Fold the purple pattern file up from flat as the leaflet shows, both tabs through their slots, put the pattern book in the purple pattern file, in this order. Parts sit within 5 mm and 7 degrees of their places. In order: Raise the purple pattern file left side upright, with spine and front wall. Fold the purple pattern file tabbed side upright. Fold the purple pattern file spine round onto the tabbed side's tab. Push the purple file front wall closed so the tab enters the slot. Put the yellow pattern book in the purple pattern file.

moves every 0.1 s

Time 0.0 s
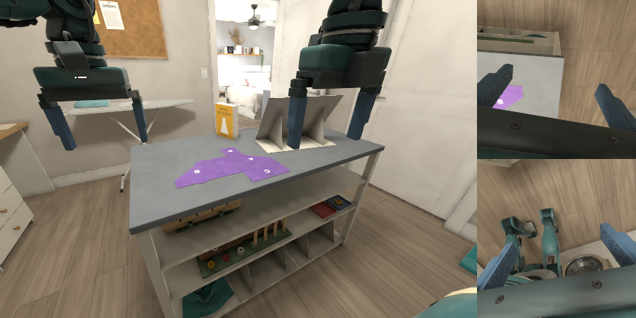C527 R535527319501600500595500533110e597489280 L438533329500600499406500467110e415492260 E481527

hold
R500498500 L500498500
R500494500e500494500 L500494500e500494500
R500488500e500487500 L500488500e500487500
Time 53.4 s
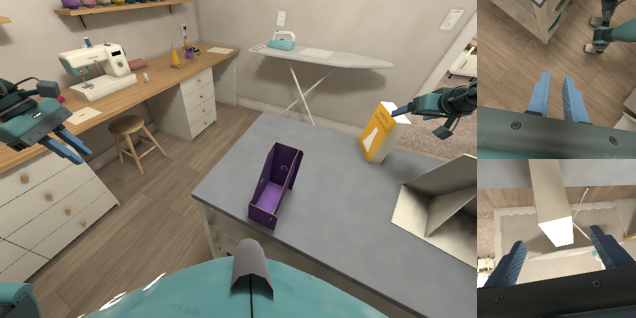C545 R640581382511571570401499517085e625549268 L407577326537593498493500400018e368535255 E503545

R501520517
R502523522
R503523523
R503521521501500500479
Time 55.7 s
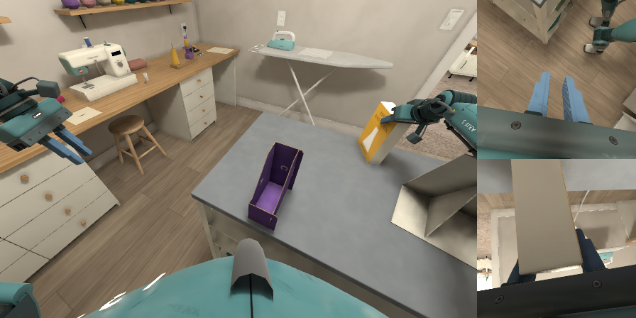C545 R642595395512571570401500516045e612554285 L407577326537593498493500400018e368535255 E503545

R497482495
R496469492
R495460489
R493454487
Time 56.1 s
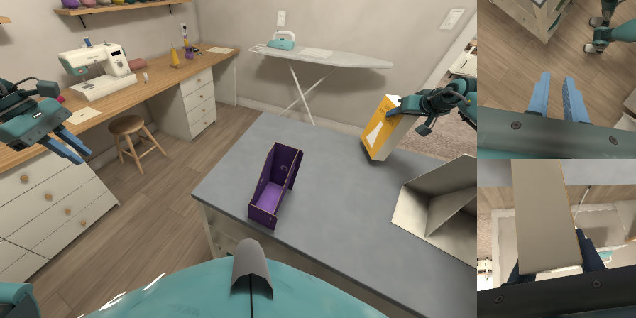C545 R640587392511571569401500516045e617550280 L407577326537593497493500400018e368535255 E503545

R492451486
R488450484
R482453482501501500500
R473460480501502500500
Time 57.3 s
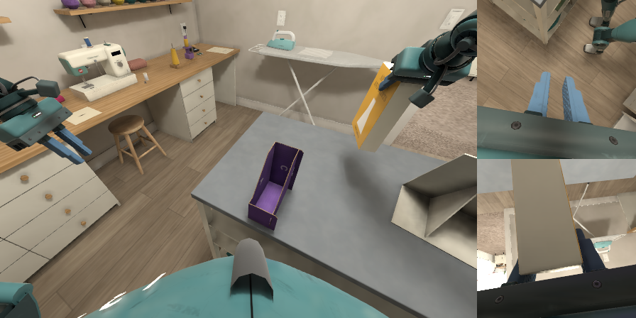C545 R598550365521571567404500529045e625539270 L407577326537593498493500400018e368535255 E503545

R454489478500504501500
R453489478501505500500
R454489478501505500500
R453489478501504500500
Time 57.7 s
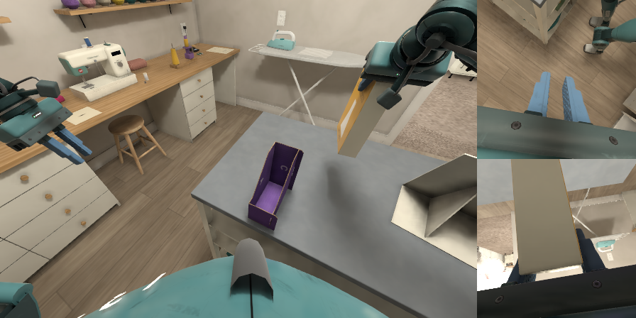C545 R578546355526571565407500536045e620537278 L407577326537593497493500400018e368535255 E503545

R453489478501504500500e480485524
R453490478501504500500e478471521
R454489478501504500500e474463519
R453489477500504500500e471459517
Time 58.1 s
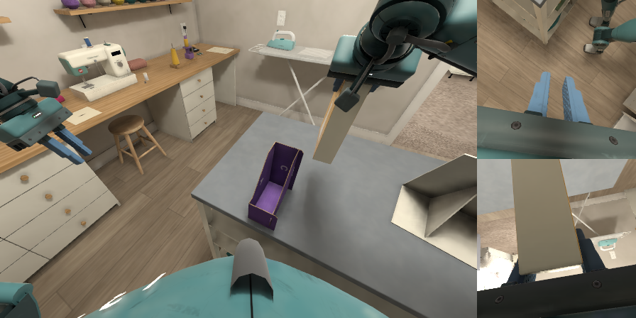C545 R558542345530571564409500542045e610526288 L407577326537593498493500400018e368535255 E503545

R454491477500504500500e467458514
R454493477501504500500e464458511
R455497478501503500500e461459507
R459501480e463463503
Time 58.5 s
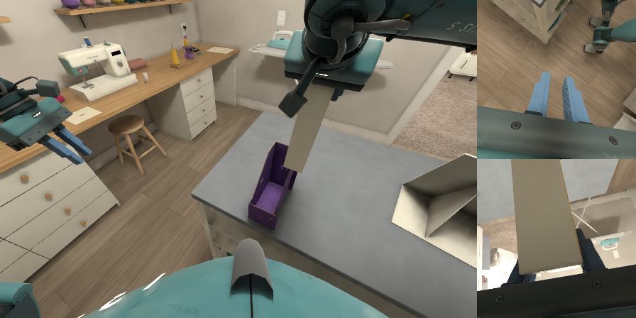C545 R541540336533571562412500547045e594507293 L407577326537593497493500400018e368535255 E503545

R465504483e467470501
R472504486e472475498
R481503490e479481496
R490500495500500500500e488490497
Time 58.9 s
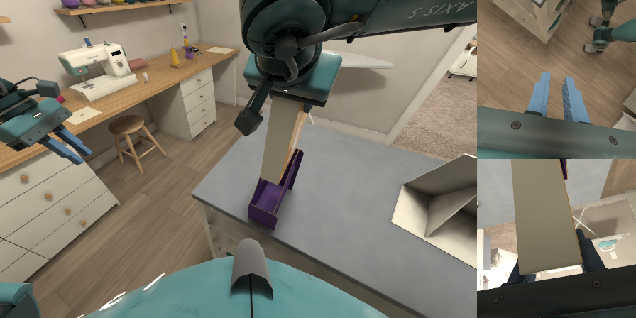C545 R526542329534571562412499548045e582496292 L407577326537593497493500400018e368535255 E503545

Re496497499
R500499500
hold
R500498499501500499500
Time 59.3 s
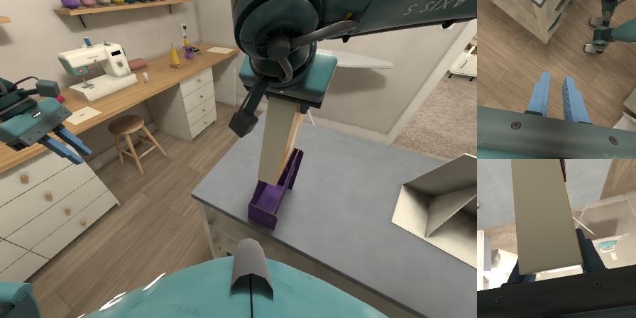C545 R525542329533571562412499548045e581496292 L407577326537593498493500400018e368535255 E503545

hold
R499501500
R498507502501500499500e496497500
R499514503502501499500e494495499
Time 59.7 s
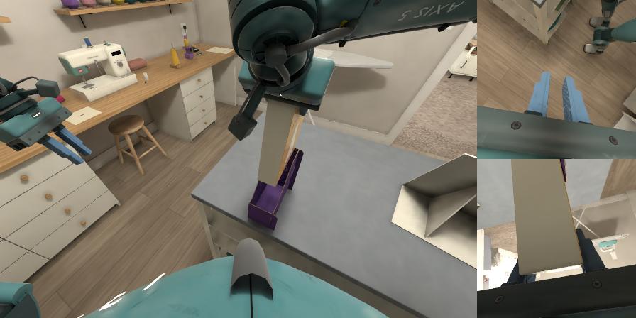C545 R525543329534571562412500548045e580496292 L407577326537593498493500400018e368534255 E503545

R500519503e494498500
R501524503e496505505
R501528503e496511509
R501531503e496513510
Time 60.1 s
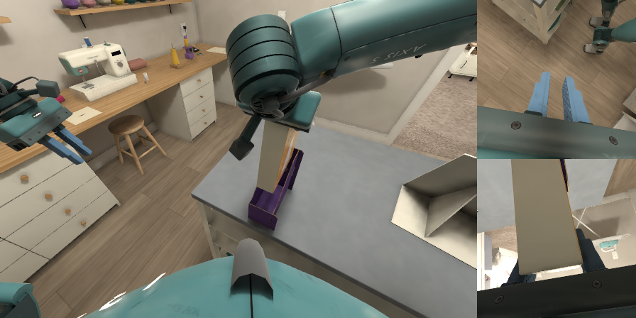C545 R525555331535569563413499549045e579498294 L407577326537593498493500400018e368535255 E503545

R500533501e494514510
R500533499e493515510
R500533499e493515510
R500533500
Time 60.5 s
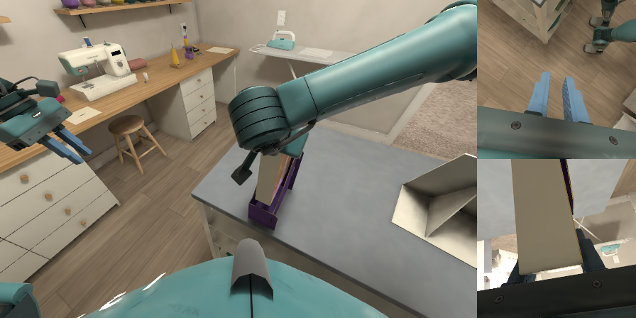C545 R525570331535569563413500549045e576504299 L407577326537593497493500400018e368535255 E503545

R500533499
R499532499
R500530499
R500528499
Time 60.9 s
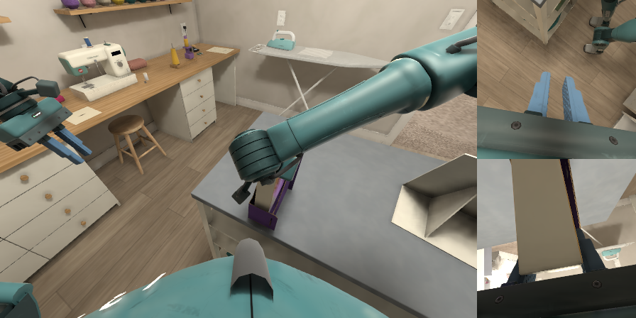C545 R525585331535569563413499549045e573513303 L407577326537593498493500400018e368535255 E503545

R500523499
R500517500e494510504
R499512499e495506503
R499506499e496502501
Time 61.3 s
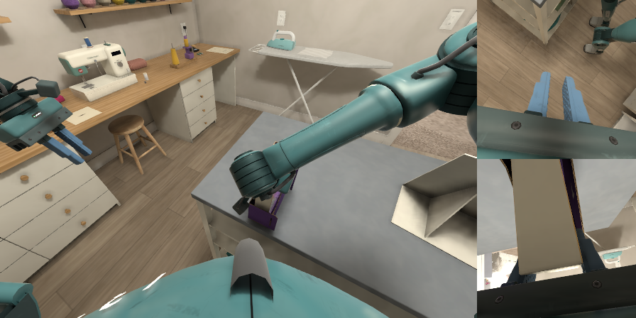C545 R525594331535569563413500548045e571518305 L407577326537593498493500400018e368535255 E503545

R500502500
hold
hold
hold
R500503500500501500517
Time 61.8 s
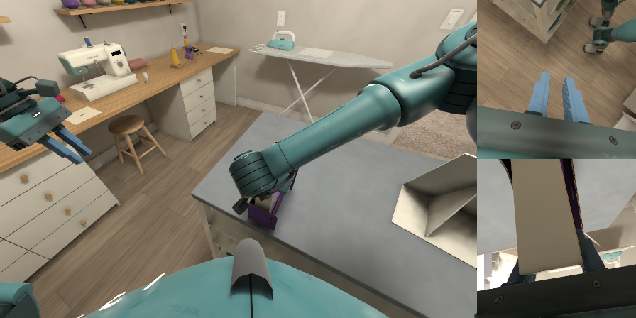C545 R525594332535569563413500548045e570518305 L407576326537593498493500400018e368535255 E503545

hold
hold
hold
hold
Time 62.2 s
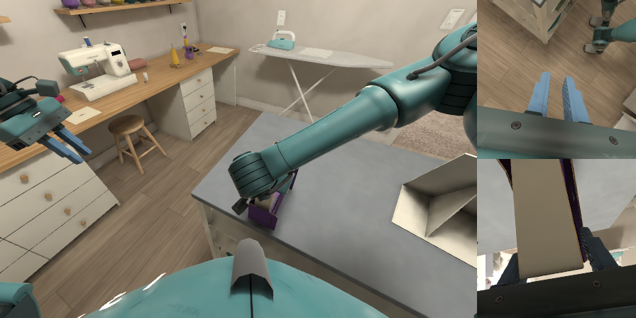C545 R525594332535569563413500549062e570518306 L407576326537593498493500400018e368534255 E503545

hold
R499495497
R496487492
R493477486
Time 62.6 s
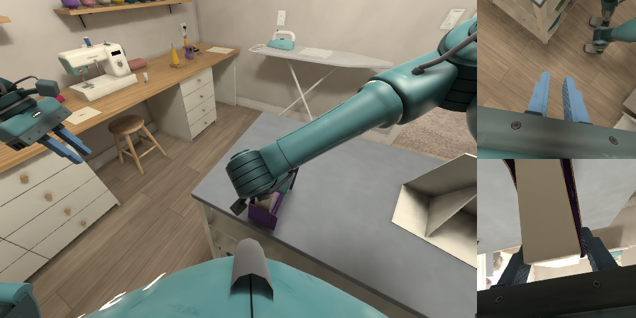C545 R524592330535569563413500549062e570517305 L407576326537593498493500400018e368534255 E503545

R489468480
R498465482500502500500
R517467490500507500500e511471486
R533471499500512500500e521467481
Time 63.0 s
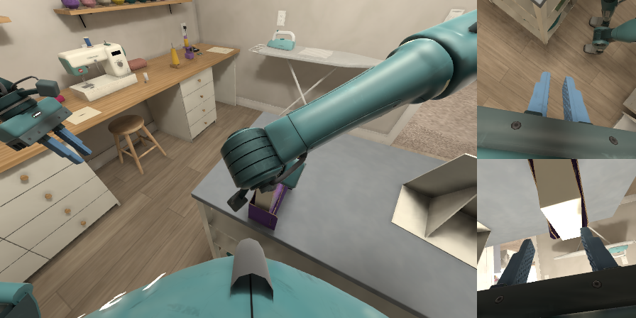C545 R527576323539569560417499555062e571507301 L407577326537593498493500400018e368535255 E503545

R543476505500515500500e531478481
R546480508500515500500e536490483
R546482509500515500500e536494483
R541484508500513500500
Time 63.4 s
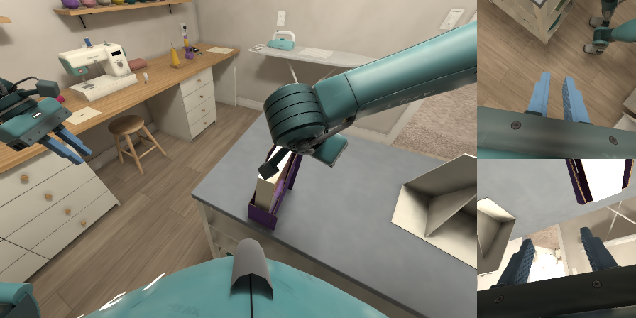C545 R547567326552570550431499573062e586501293 L407577326537593498493500400018e368535255 E503545

R533487506500511499500
R521491504500507499500
hold
hold
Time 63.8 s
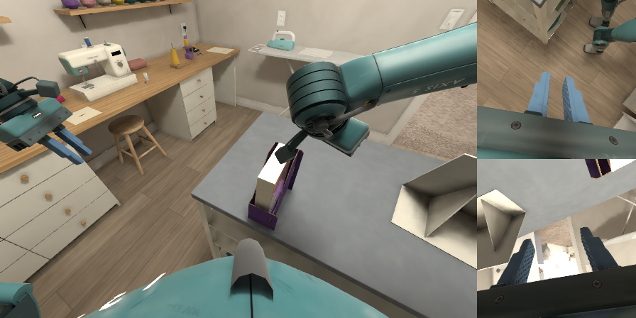C545 R554564328556569545437500578062e593500289 L407577326537593498493500400018e368535255 E503545

hold
hold
hold
hold
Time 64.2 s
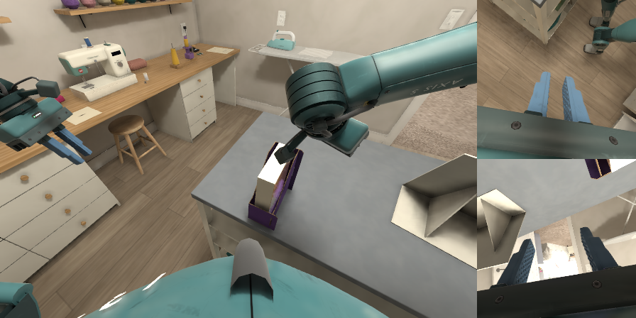C545 R554564328556569545437500578062e593500289 L407577326537593498493500400018e368535255 E503545

hold
hold
hold
hold
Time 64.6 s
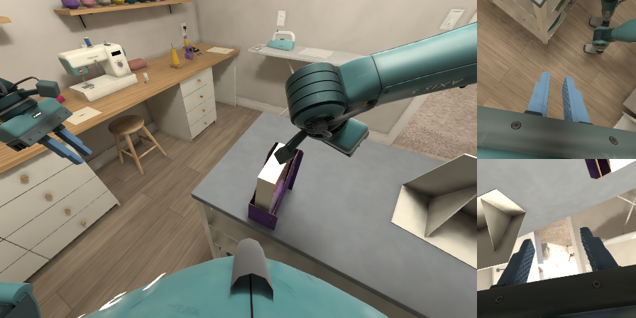C545 R554564328556569545437500578062e593500289 L407577326537593498493500400018e368535255 E503545

done
